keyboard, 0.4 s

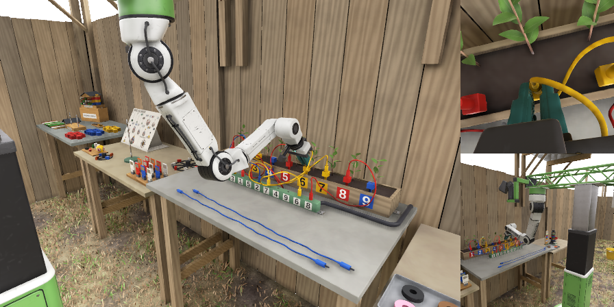R 322 407 1142, 47 77 43, 68 -1 -73, 12. Base. Camera 538, 0 30 95, 100 2 0

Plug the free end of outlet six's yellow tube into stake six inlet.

> a2 f10 x11
